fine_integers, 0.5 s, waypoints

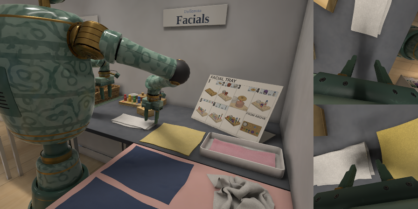R 411 -248 41, -1 8 -100, -1 -100 -8, 54. L 385 54 142, 1 1 -100, -100 0 -1, 50. Base. Camera -417 -749 448, 83 47 -31, 49 -87 1
41104,-24800,4086,-30615,119,199,5437,38472,5417,14202,-22095,22193,-37,4976,0,0,0

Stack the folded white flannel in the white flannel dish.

40878,-24046,1967,-30669,82,17,5437,38329,5494,14221,-22107,22194,28,4976,-4,0,-3
